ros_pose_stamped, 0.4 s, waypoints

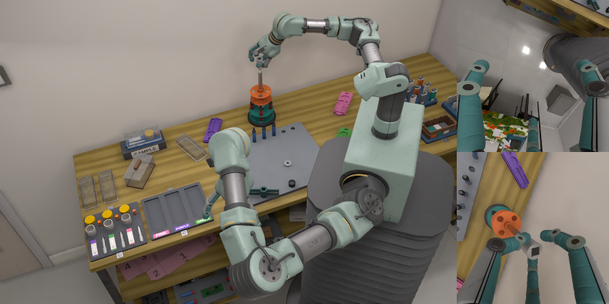R 562 -510 320, 52 -10 -85, 50 -77 39, 28, tips 0 -13 147, 19 11 146, -27 15 146. L 337 301 464, 0 0 -100, 0 -100 0, 142, tips 0 82 147, 71 -41 147, -71 -41 147. Base. Camera 30 933 1429, 30 -61 -73, -93 -36 -8
right_pose: {position: {x: 0.5616, y: -0.5105, z: 0.3197}, orientation: {x: 0.910, y: 0.309, z: 0.240, w: 0.135}}
right_gripper: {position: 0.0284}
right_thumb: {thumb_x: 0.0000, thumb_y: -0.0129, thumb_z: 0.1470}
right_index: {index_x: 0.0192, index_y: 0.0112, index_z: 0.1461}
right_middle: {middle_x: -0.0274, middle_y: 0.0154, middle_z: 0.1460}
left_pose: {position: {x: 0.3375, y: 0.3015, z: 0.4637}, orientation: {x: 1.000, y: 0.000, z: -0.001, w: 0.000}}
left_gripper: {position: 0.1421}
left_thumb: {thumb_x: 0.0000, thumb_y: 0.0820, thumb_z: 0.1466}
left_index: {index_x: 0.0711, index_y: -0.0411, index_z: 0.1465}
left_middle: {middle_x: -0.0711, middle_y: -0.0410, middle_z: 0.1465}
base: {forward: 0.0000, left: 0.0000, turn_left: 0.000}

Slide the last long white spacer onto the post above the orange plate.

right_pose: {position: {x: 0.5623, y: -0.5108, z: 0.2859}, orientation: {x: 0.914, y: 0.302, z: 0.256, w: 0.093}}
right_gripper: {position: 0.0137}
right_thumb: {thumb_x: 0.0000, thumb_y: -0.0106, thumb_z: 0.1466}
right_index: {index_x: 0.0192, index_y: 0.0113, index_z: 0.1461}
right_middle: {middle_x: -0.0223, middle_y: 0.0108, middle_z: 0.1441}
left_pose: {position: {x: 0.3375, y: 0.3013, z: 0.4637}, orientation: {x: 1.000, y: 0.000, z: -0.001, w: 0.000}}
base: {forward: -0.0002, left: -0.0002, turn_left: 0.000}
